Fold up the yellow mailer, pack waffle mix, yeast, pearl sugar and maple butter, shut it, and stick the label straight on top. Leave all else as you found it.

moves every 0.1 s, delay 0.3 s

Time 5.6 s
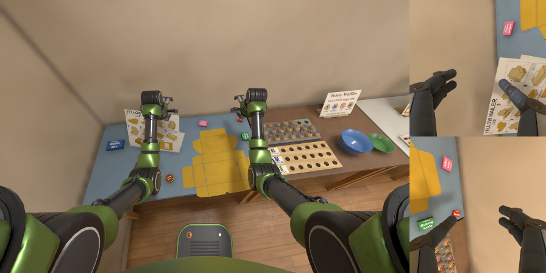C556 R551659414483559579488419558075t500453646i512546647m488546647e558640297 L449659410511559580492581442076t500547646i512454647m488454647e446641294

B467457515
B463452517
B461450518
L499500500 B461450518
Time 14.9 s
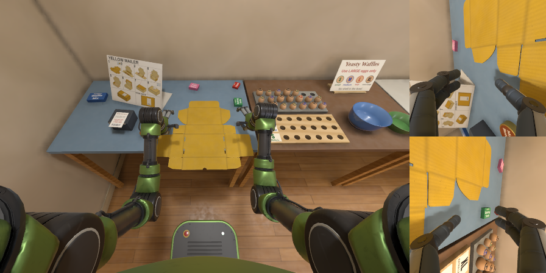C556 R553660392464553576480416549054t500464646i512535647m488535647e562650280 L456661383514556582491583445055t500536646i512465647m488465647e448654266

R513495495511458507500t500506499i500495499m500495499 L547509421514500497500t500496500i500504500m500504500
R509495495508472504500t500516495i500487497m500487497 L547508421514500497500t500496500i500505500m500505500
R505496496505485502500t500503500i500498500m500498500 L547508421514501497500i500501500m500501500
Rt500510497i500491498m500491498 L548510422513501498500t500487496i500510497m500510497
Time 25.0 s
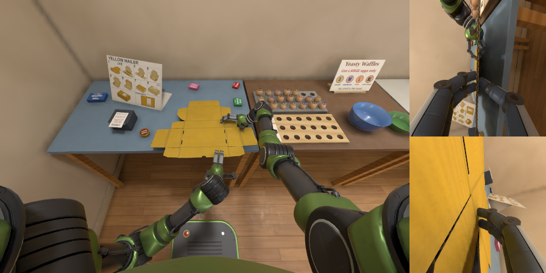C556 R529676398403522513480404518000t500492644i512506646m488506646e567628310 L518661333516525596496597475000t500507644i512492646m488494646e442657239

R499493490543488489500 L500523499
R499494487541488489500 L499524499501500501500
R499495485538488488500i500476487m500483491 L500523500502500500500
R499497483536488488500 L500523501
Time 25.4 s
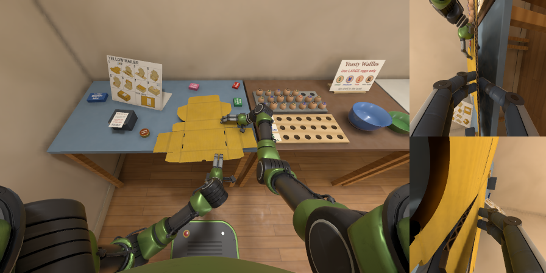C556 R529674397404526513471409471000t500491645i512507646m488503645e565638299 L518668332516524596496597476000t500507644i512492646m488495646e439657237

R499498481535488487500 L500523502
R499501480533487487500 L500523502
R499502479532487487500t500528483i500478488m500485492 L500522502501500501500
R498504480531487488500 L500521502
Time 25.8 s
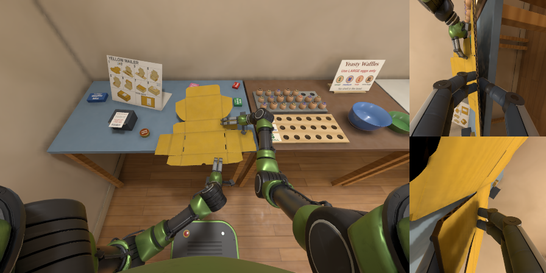C556 R529673394406532513467428439000t500490645i512506646m488503645e564644292 L518675331516523596497597477000t500507644i512492646m488495646e437657236

R499506480530487488500t500530482i500481490 L500520502502500500500
R499507481527487489500 L500518502
R499507483523488490500 L500516502
R499506486517491492500i500484490m500487494 L500512502
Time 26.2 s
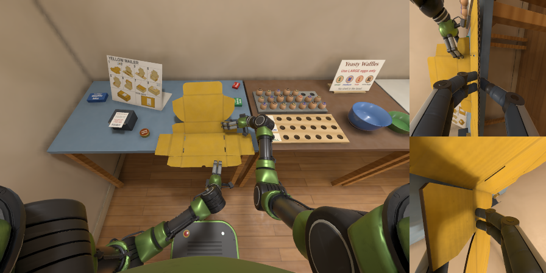C556 R529673389409540514470462412000t500489645i512503645m488502644e562650280 L518683331516522596496598478000t500508644i512493645m488495646e436657236

R498505490510494495500
R498503494505497497500
hold
hold
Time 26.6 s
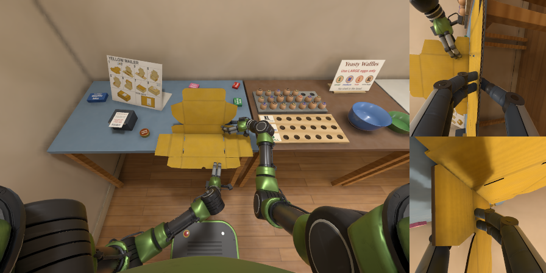C556 R529675385411544514477485404000t500488645i512502645m488503643e562652275 L518687331516521596497598480000t500508644i512494645m488494646e436657236

Li500523487
hold
R496500489499500499500t500517492i500492496m500493498
R493497475499502500500t500499500i500499500m500499500
R490494464499504501500t500499500i500502500m500501500
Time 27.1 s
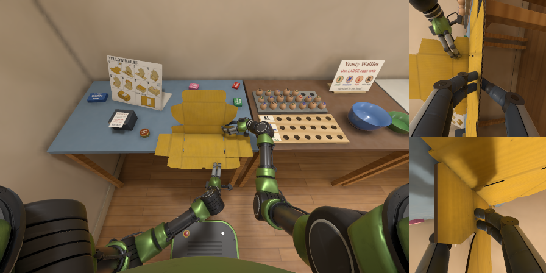C556 R529675385412545514478487403000t500489645i512502645m488503643e562652275 L518687331516521596497598480000t500508644i512494645m488494646e436657236

R489493459499507503500t500499499i500505501m500503500
R491494461499508504500t500501499i500506501m500504500
R493497464499509505500t500499498i500513501m500508500
R494502468500508506500t500493497i500520501m500519501 L502498502500500500500
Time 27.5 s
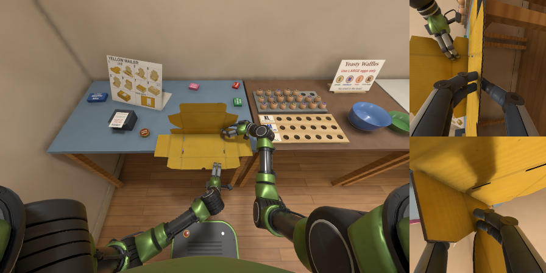C556 R527673377412544517475487404007t500480647i512503645m488506644e560655265 L518688331516521596496598479000t500508644i512494645m488494646e436657236

R495506471500508506500t500487496i500526501m500530500 L502498502
R496509475501506505500t500480496i500529501m500539499
R498510480t500479496i500524500m500524500
R498510486500503501500t500483498i500515500m500510501
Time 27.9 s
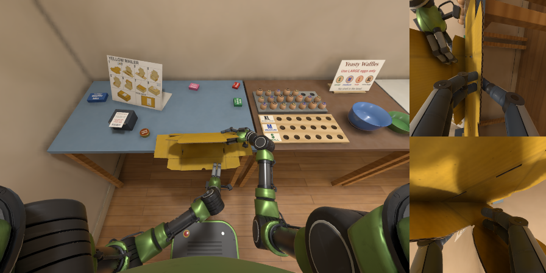C556 R526673367412539526467486407041t500465646i512522646m488525646e558657251 L518687331516521596496598479000t500508644i512494645m488494646e436657236

Rt500490499m500500501
R499502498499501499500
R499496505499499499500t500500501
R501491513498497497500t500502501m500499500
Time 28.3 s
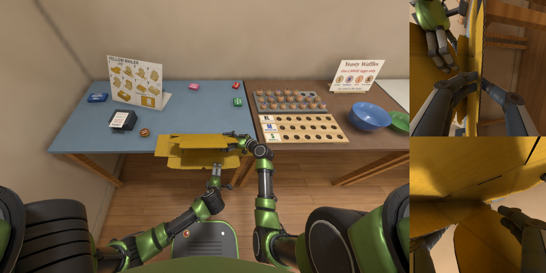C556 R525675363411536529464486408086t500443643i512545647m488548646e557658245 L518687331516521596496598479000t500508644i512494645m488494646e436657236

R502487522497495496500t500504502
R504488529498492494500t500506502
R505492533499490493500t500508502
R506500532499490493500t500509501
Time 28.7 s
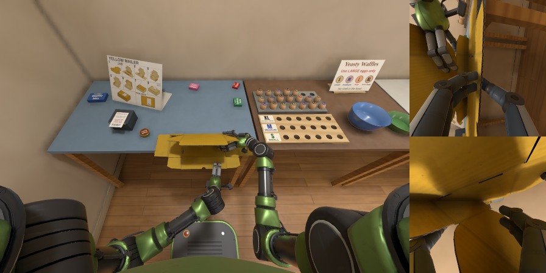C556 R526674366411538526467485407085t500444644i512546647m488547646e558657250 L518687332516521596496598479000t500508644i512494645m488494646e436657236

R507508529t500507501
R511513523496498497500t500505500
R517514515489504498500
R521512509483509499500t500502500
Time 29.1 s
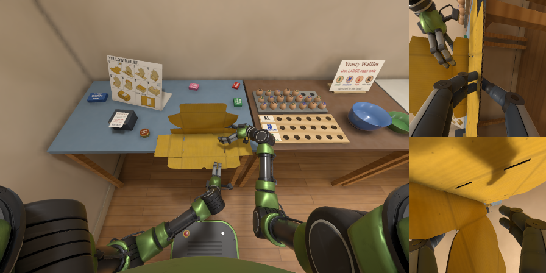C556 R527673376412544516475486404076t500453646i512546647m488546646e560655265 L518687332516521596496598479000t500508644i512494645m488494646e437657236

R524511505479513499500
R521508503481512499500
R514505502t500499500
Rt500498500
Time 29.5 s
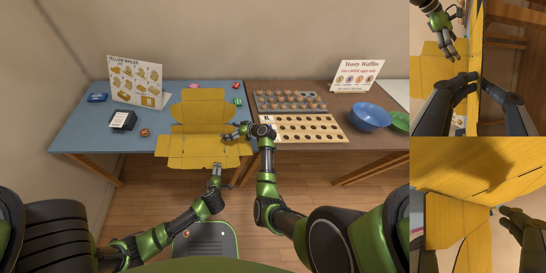C556 R532677380413547515471475408074t500455646i512546647m488546646e561653270 L518687331516521596496598480000t500508644i512494645m488494646e437657236

R502500500498502500500t500498500
Rt500498500
R500499499
Lt500474485i500522488
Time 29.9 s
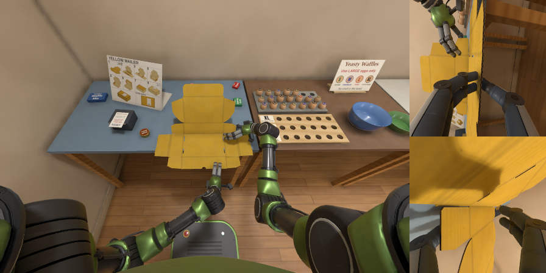C556 R537679381415550516463463415075t500454646i512546647m488546646e562653272 L518687331516521596496598480000t500508644i512494645m488494646e436657236

R502495494498501499500
R507488486495504497500
R506482478492508496500
R498480475490511495500
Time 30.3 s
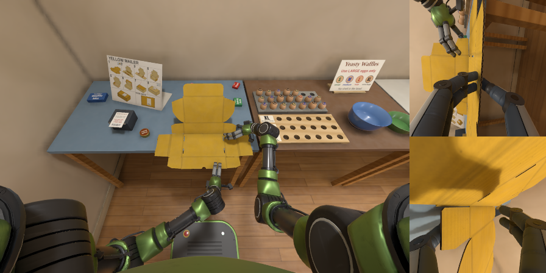C556 R537679381415550516462463415076t500453646i512546647m488546646e562653272 L518687331516521596496598480000t500508644i512494645m488494646e436657236

R486482475489512495500
R477486477489513495500
R470490480489514495500t500503500
R466493485489514495500
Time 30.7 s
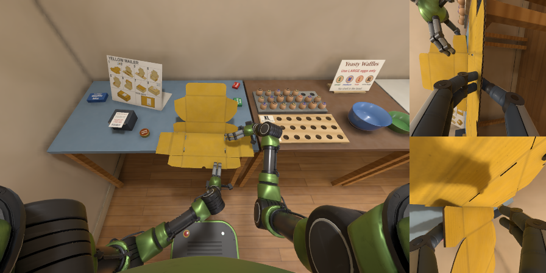C556 R538674375418555519454458422078t500451646i512546647m488546646e561654268 L518687331516521596496598480000t500508644i512494645m488494646e436657236

R463497490489515495500
R462500497490515496500t500503500
R462503503490515496500t500503500
R463505510490515496500
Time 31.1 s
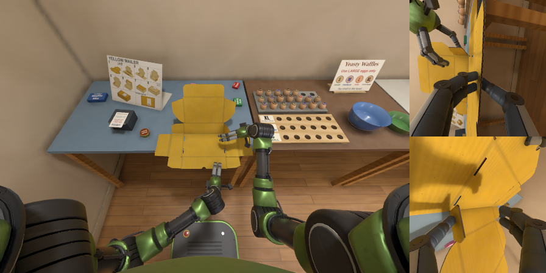C556 R529672369425562523441452435077t500452645i512546647m488546646e558655263 L518687332516521596496598480000t500508644i512494645m488494646e436657236

R465508517489515496500
R469510522489515496500
R476510521491513497500
R485506514
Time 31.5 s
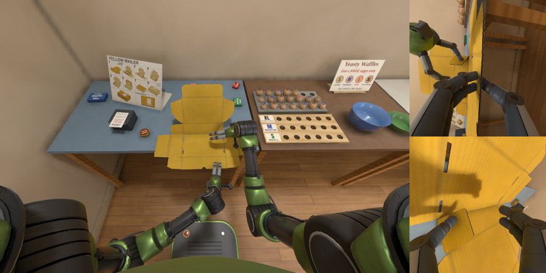C556 R516673372433569528428449454075t500454645i512546647m488546646e553654267 L518687332516521597496598480000t500508644i512493646m488494646e437657236

R496500501499501500500
R506493487504494502500t500499500
R517488476508489503500
R526485471510485504500
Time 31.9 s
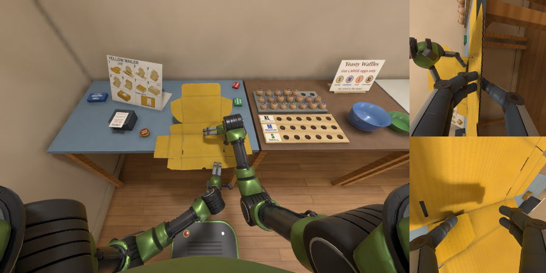C556 R511676377438573530422448466075t500454645i512546647m488546646e550652273 L518687331516521597496598479000t500508644i512494646m488494646e437657236

R526487474510487503500t500499500
R518491482507491502500
hold
hold
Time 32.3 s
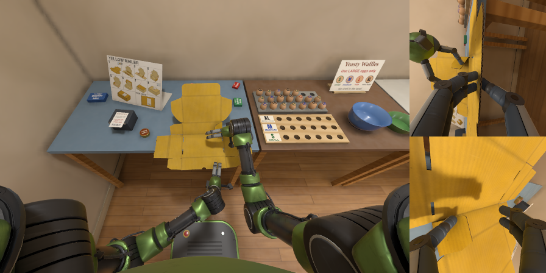C556 R517672369432568528429449452076t500453645i512546647m488546646e554655265 L518687332516521597496598480000t500508644i512494646m488494646e437657236

hold
hold
hold
hold
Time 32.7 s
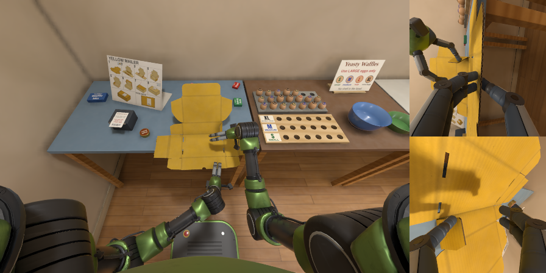C556 R519671367430566527432450447076t500453645i512546647m488546646e555655262 L518687332516521597496598480000t500508644i512494646m488494646e437657236

hold
R501500499
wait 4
R494490494500498500500 Lt500486493i500512495m500512495
R488483489499498502500 Lt500501500i500501500m500501500
R482488490495510512500 Lt500501500i500499500m500499500
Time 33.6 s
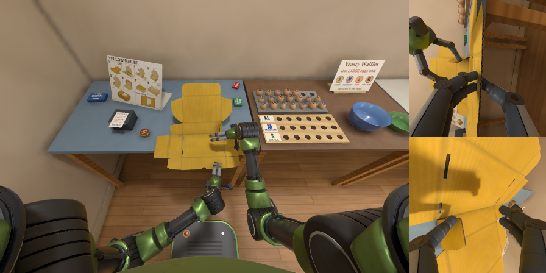C556 R519671367430566527432450447076t500453645i512546647m488546646e555655262 L518687332516521597496598480000t500508644i512494646m488494646e437657236

R480499495489525523500 L500499498t500502500i500497500m500497500
R482509499482540533500 L500499489t500502499i500496499m500496499
R486512502478549538500 L499500478t500507500i500492500m500490500
R490512502475553540500 L493506469500499500500t500516500i500484500m500483500
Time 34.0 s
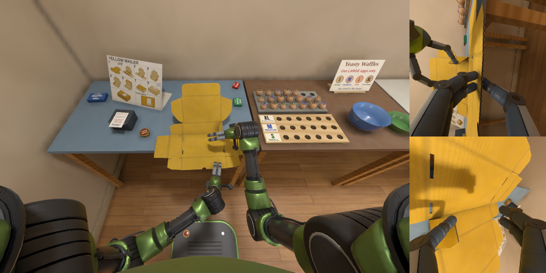C556 R515668365426561530433441455076t500453645i512546647m488546646e555656261 L518687332516521596496598479002t500511645i512492646m488492646e437657236

R492511502473555540500 L484514465500497500500t500523501i500477501m500477501
R492510502471556539500 L473523470500496500500t500526501i500473501m500474501
R491509503469556538500 L465529477501495500500t500521500i500478500m500478500
R492509503468556537500 L459533483501494500500
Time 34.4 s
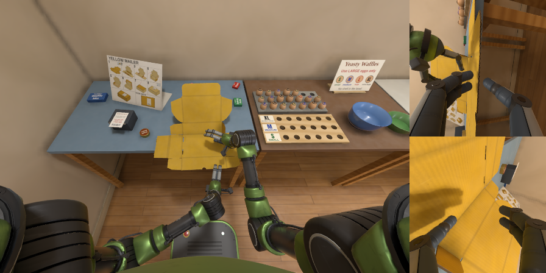C556 R510671366429541558454411506076t500453645i512546647m488546646e555657254 L517689324515521597497598479033t500526645i512476646m488476646e432656235

R492509503466556536500 L457534488500494500500
R492509504464556535500 L456528498500494500500i500497500
R492508504462555533500 L458521510500493500500
R492509504460555532500 L468512521
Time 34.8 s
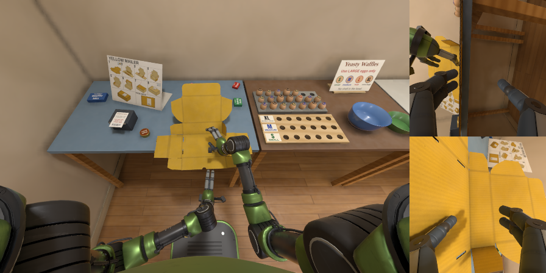C556 R509673368452539579502411546076t500453645i512546647m488546646e555657251 L507697318510521597498598480073t500546646i512456646m488456646e425655233

R493508505458554530500 L479506526500496500500
R494510505456554528500 L490502521
R495512505456551525500
R496518504463540518500 L499499505
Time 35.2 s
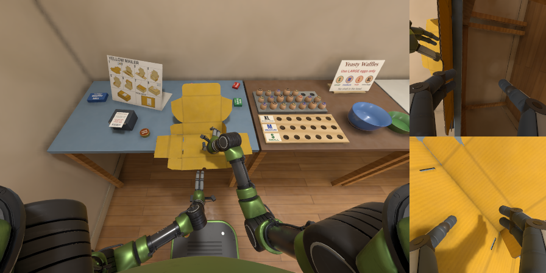C556 R507677370483560578562445556076t500453645i512546647m488546646e553657256 L495704321504521598499598479075t500547645i512454647m488454646e421653228

R497523502473527512500
R499520500485515506500
hold
R502513499497503500500t500498501
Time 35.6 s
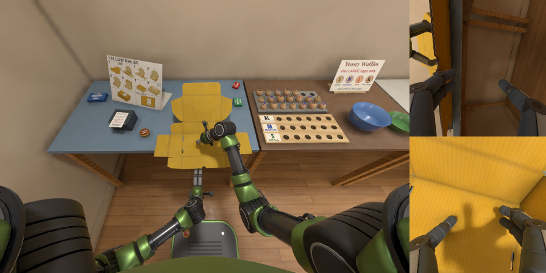C556 R506682371498587549594485530076t500453645i512546647m488546646e549653269 L493704326503521598499598479075t500547645i512454647m488454646e424653226

R502512500t500497501
Rt500496501
R501511500
Rt500496501
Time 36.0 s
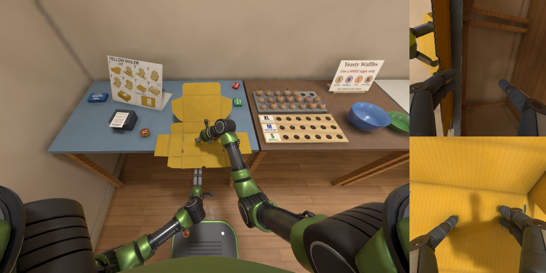C556 R505683372496591541597494523074t500455645i512546647m488546646e548652274 L493704326503520598499598480075t500547645i512454647m488454646e424653227

hold
Rt500495502
L501501501
Rt500494502m500500501
Rt500494501
Rt500493501
Rt500493500
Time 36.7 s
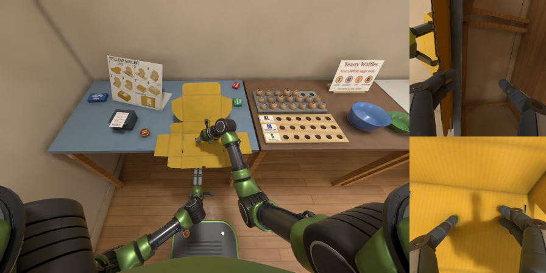C556 R505683372495591540597495523074t500455646i512546647m488546646e548652274 L493704326503520598499598480075t500547645i512454647m488454646e424653227

hold
Rt500493500m500500499
Rt500492500 L499494502498501500500
L499484504496502500500
L498473506492503500500
L498466507489504500500
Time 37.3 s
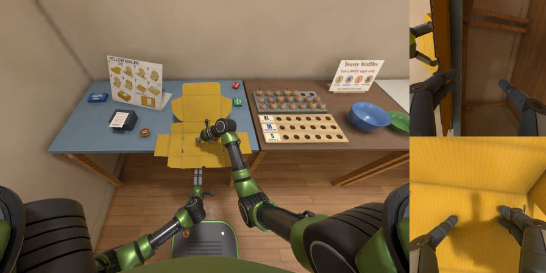C556 R505683372495591540597495523074t500454646i512546647m488546647e548652274 L493704327503520598499598480075t500547645i512454647m488454646e424653227

Rm500501501 L499462510485505501500
L499461514483506501500m500497501
L499463519482506502500m500496501
L498467525481507502500m500495501
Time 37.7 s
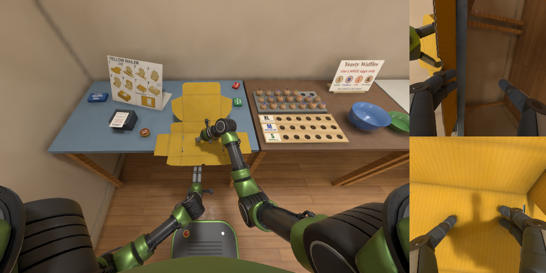C556 R505683373495591541597495522076t500452645i512546647m488546646e548652274 L493697327505528596498596472074t500547645i512455647m488457646e424653225

L498473529481507502500m500495500
L497480533482507502500m500494500
Rm500501500 L497487534483506503500m500492500
L497494534483506503500m500491500
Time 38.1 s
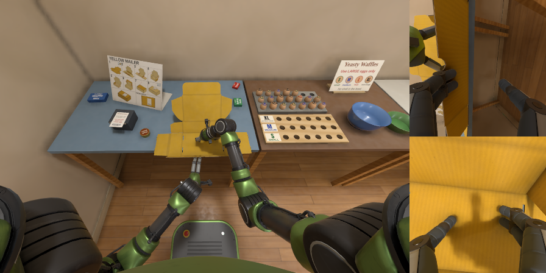C556 R505683373496591541597495522076t500452645i512546647m488546647e548652274 L492686333511548587494588453074t500547645i512454647m488458647e433655227

L497499531485505503500m500490500
L497503527487505502500m500489500
L497506523490504502500m500489500
Rt500495501 L498509518m500491500
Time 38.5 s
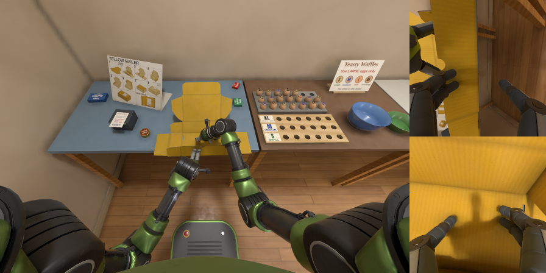C556 R505683373496591541597495522076t500452645i512546647m488545647e548652274 L491683342515562577488578439074t500547645i512454647m488458647e444657238

L499505509497500501500
Rm500502500 L500498498501499500500
Rt500496500m500501500 L500495488505497499500
L498494477510496497500m500495500
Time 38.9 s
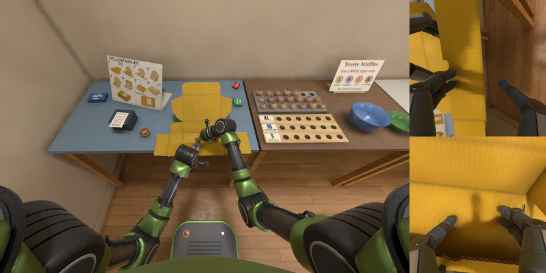C556 R505683373496591541597495522077t500452646i512546647m488546647e548652274 L490685347516568571485573434076t500547645i512454647m488453646e447658245

L494497467514495497500m500496500
L489503460517494497500m500498500
L476499463514500497500m500501501
Rt500497500 L460485474507512498500m500503501
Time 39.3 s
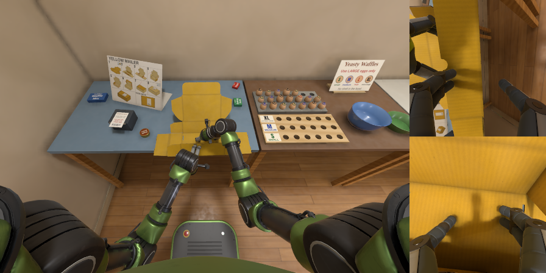C556 R505683372495591541597495522077t500452646i512546647m488546646e548652273 L490683343515563576488578438078t500547645i512454647m488449646e445658240

L446472488500524500500m500504500
L441468501496532502500m500504500
L441470510494536503500m500503500
Rm500499500 L450480521494535503500m500502500
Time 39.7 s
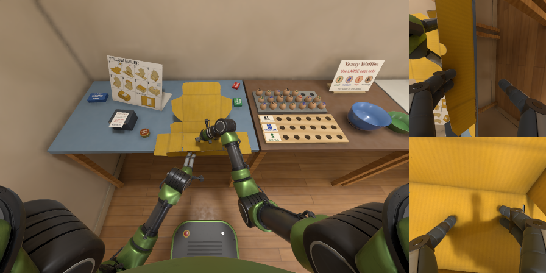C556 R505683373496591541597495522077t500452645i512546647m488547646e548652274 L480680333522553582486585449077t500547645i512454647m488451647e436654219

Rt500497501 L461494533495531503500
Rt500497501 L475502532496522502500
L486504523
hold
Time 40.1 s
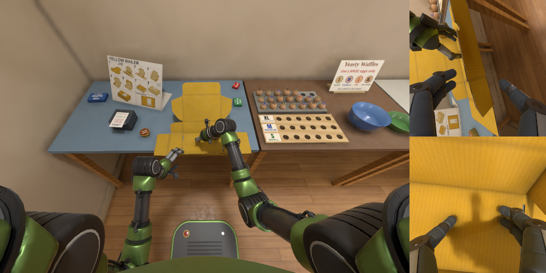C556 R505683373496591541597495522077t500452645i512546647m488547646e548652274 L465673337548558566465581453076t500547645i512454647m488453647e447656229

Rt500497501
Rm500498500
hold
Rt500497501
